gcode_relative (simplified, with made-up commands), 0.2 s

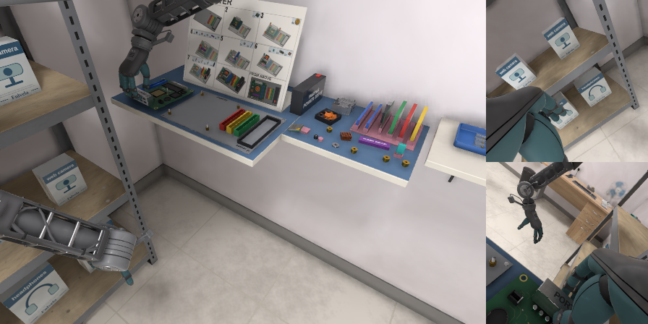R 476 -95 919, -1 0 -100, -57 82 0, 17, tips 17 30 124, 21 63 125, 3 60 125, -13 58 122. L 75 111 632, -1 0 -100, -88 -48 1, 96, tips 15 12 123, 21 -106 124, 4 -106 125, -13 -107 122. Camera -457 -11 1364, 69 -33 -64, -43 -90 0

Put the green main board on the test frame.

T1 G91 G1 X-0.2 Y0.2 Z10.2 A0.0 B0.0 C0.0 S2.4
